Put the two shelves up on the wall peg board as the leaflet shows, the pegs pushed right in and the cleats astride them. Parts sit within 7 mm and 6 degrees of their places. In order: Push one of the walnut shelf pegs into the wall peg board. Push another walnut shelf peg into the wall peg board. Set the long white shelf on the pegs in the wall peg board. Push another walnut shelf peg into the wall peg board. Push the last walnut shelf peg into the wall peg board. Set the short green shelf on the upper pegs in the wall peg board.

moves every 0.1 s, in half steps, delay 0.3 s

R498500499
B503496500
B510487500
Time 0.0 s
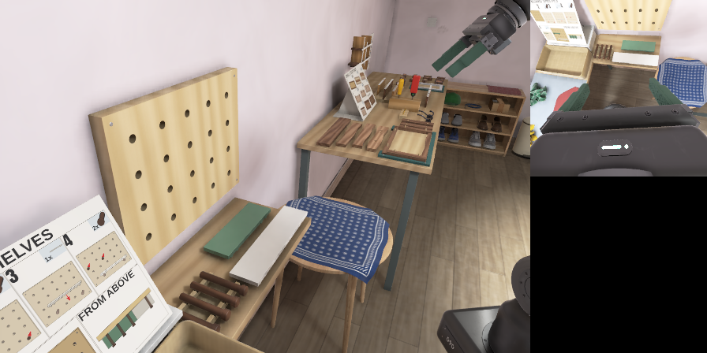C528 R595542447433574505520511597110e638511351

B519476500
B527466500
B532458500
B534455500
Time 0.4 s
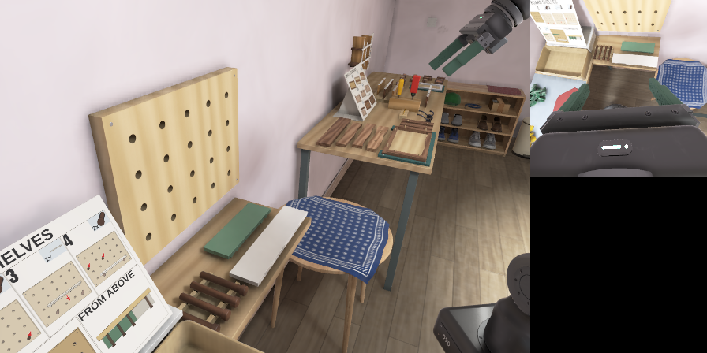C528 R593542449433574506520510597110e636511353

B534456500
B530461500
B524469500
B516479500
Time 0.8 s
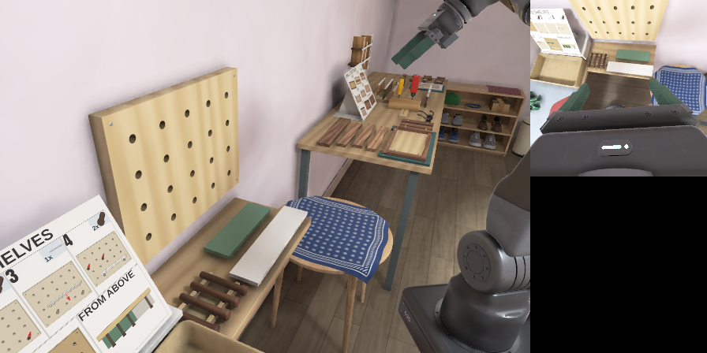C528 R576542467433574505520511597110e621511368

B507491500
hold
hold
hold
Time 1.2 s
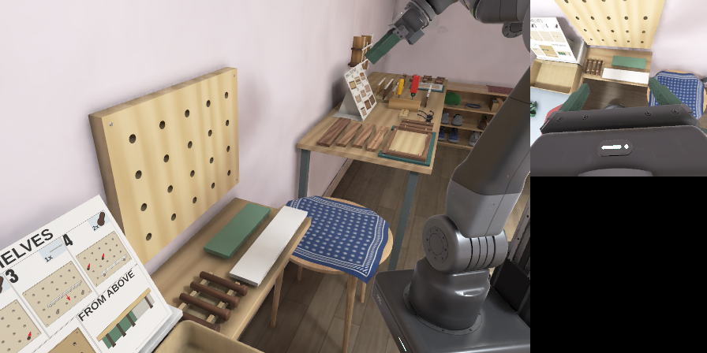C528 R564542478434575505520511597110e608511381

hold
hold
hold
hold
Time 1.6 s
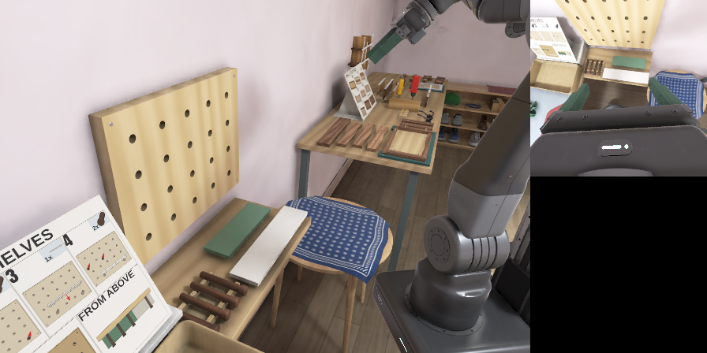C528 R565542477433574505520511597110e608511381

R490510493506492499460
R478524486511484498460
R462542477520472497460
R451560469528460496500
R438572463532450493500
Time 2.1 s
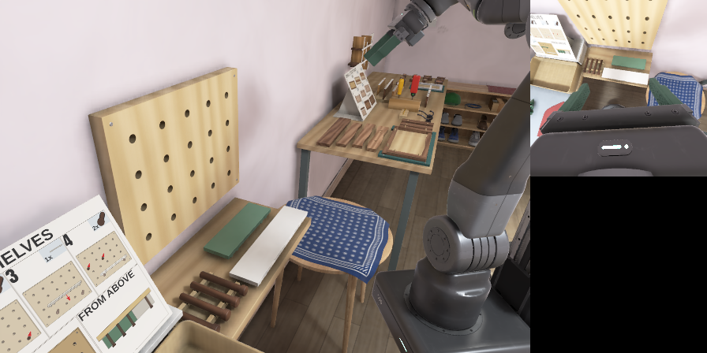C528 R564544477433575504515508598110e608511381

R433580459535444493460
R430584460536444494462
R430584460538444495500
R432584461538442495500
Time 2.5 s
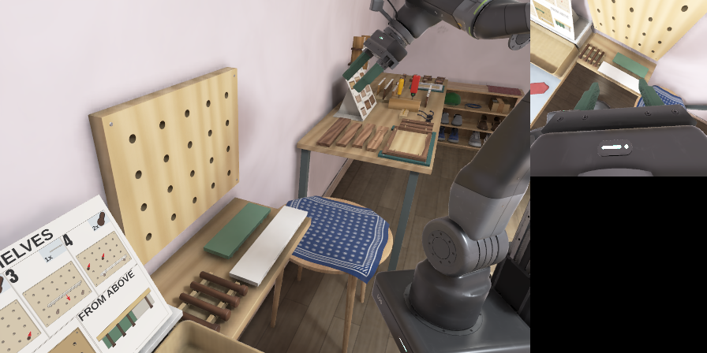C528 R550560469437578498477483596070e613512380

R432584461536442494500
R432584461536444494500
R432584461538444495500
R432584461538442495500
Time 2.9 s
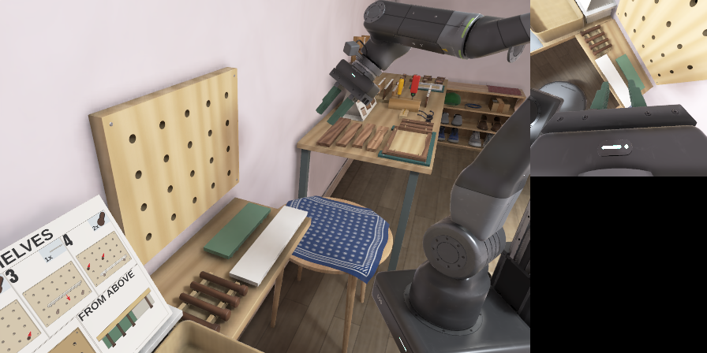C528 R537577462441581495443463573034e616511384

R431584462536442494500
R431584462537444493500
R431584462538444495500
R431584462538444495500
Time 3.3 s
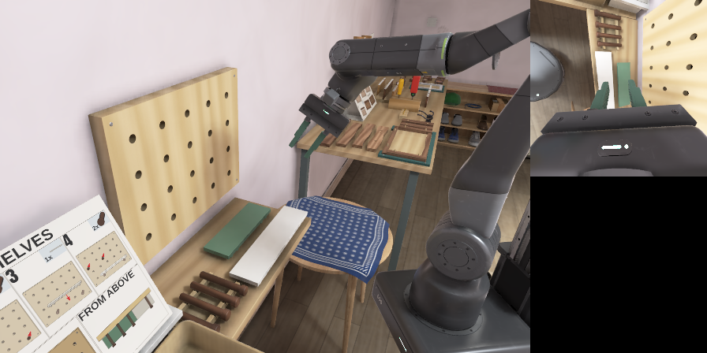C528 R521596454448585494417452529034e612510393

R431582465538444495500
R430582464536444494500
R430584464536444494500
R430584464538442495500
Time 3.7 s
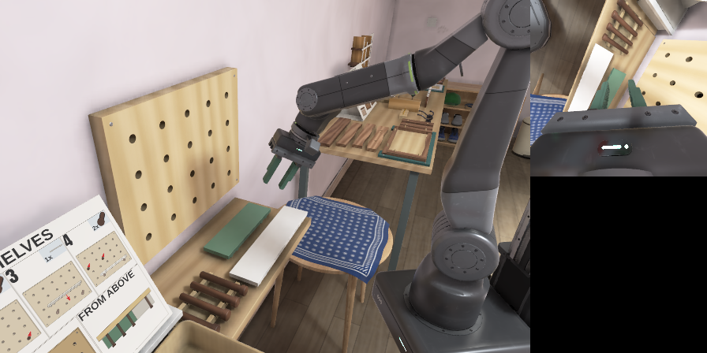C528 R506615446455589498413456477034e598510402

R431582465538444495500
R439574468532450496500
R447562474527456497500
R463542483521470498500
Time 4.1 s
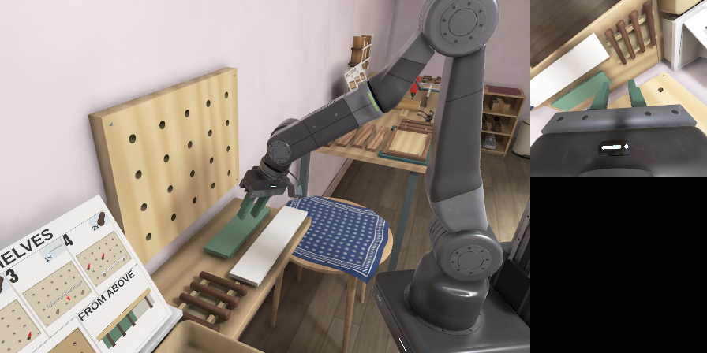C528 R490633438459591505432474431034e577514406

R480524490513484499500
R494510495504492501500
hold
hold
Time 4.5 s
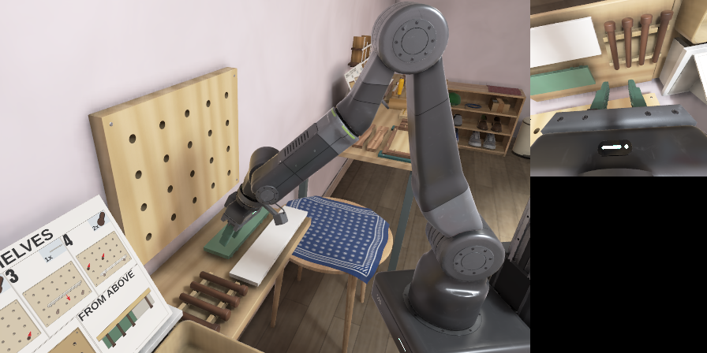C528 R480646433460591511455491411034e557521404

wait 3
R503498500
hold
hold
R503502500
R503514500e500514500
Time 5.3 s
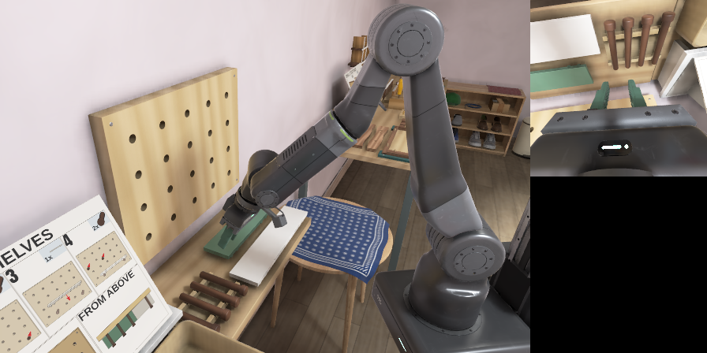C528 R479646433459591511456491410034e557521404

R503528500e503532500
R503542500e500542500
R501550498e493546500
R501548498e493546500
R500542500e497542500
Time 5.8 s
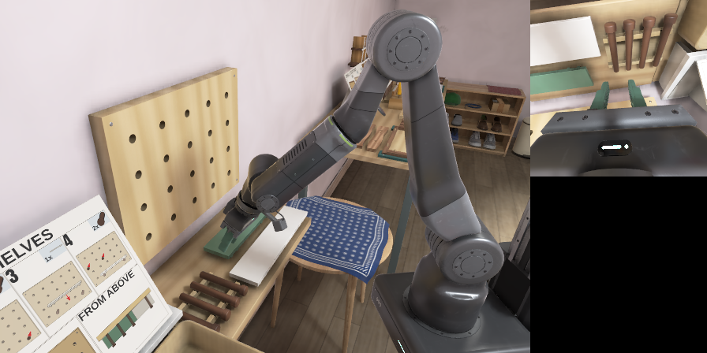C528 R480651433459591511456491411034e557527404

R502538501e500540500
R503538500e500540500
R501536498e503538500
R501536498e501540498
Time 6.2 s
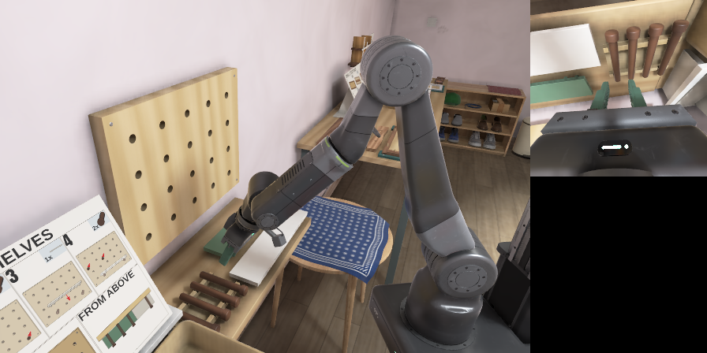C528 R479660433460591511456491411034e556534404

R503534500e504538498
R503522500e511532498
hold
hold
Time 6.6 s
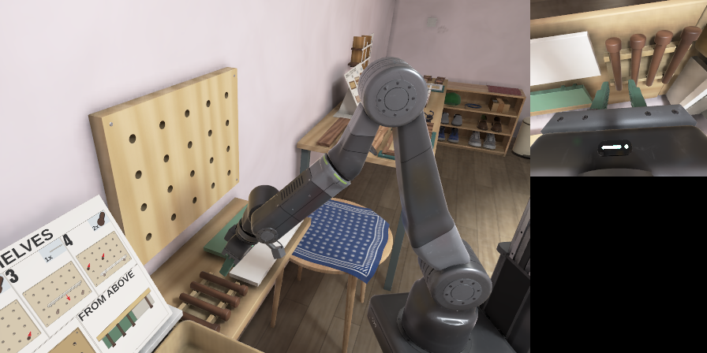C528 R479669433459591511456491411034e556543404

hold
hold
hold
R496516502
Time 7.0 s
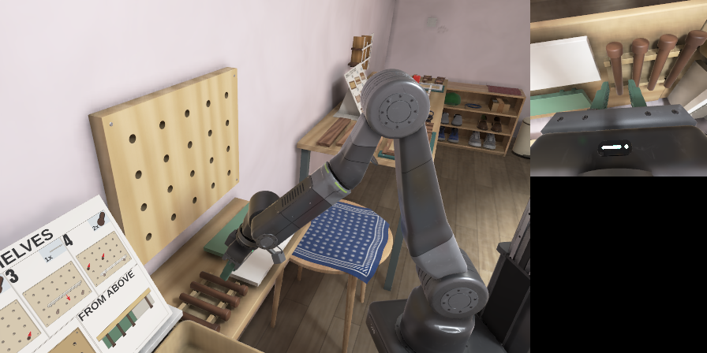C528 R480672433459591511456491410034e557547404

R489534505
R484542505
R485542504
R486534502
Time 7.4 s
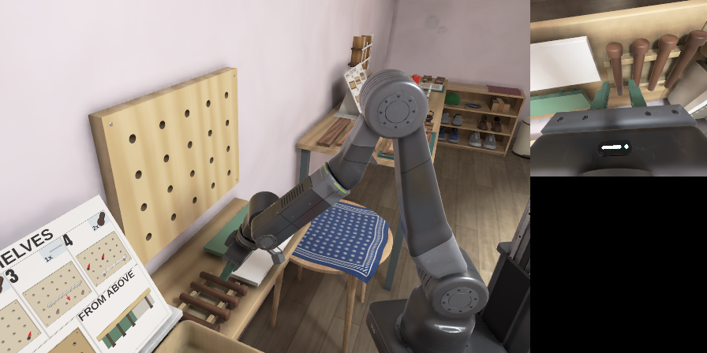C528 R479673433459591511456491410034e556548405

R489526502
R496514502
hold
hold
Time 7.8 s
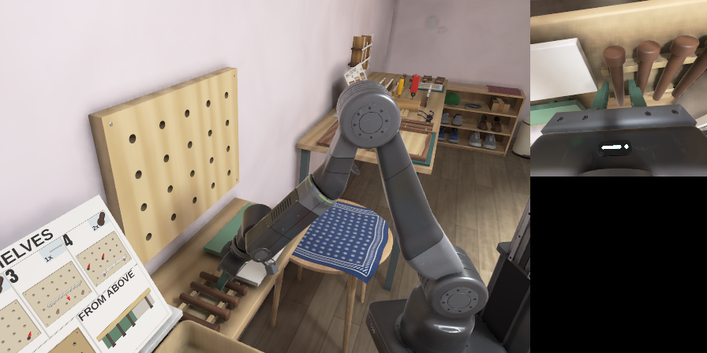C528 R475682434460591511456491411034e547553406

R500498500
R500498500501500498466
hold
hold
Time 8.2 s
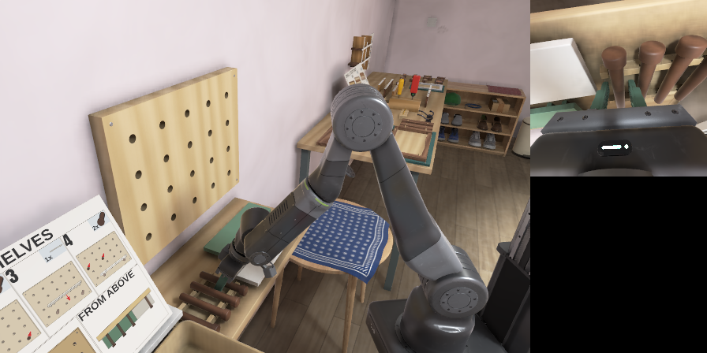C528 R475684434459591511456491410034e545554406

hold
hold
hold
R503494500
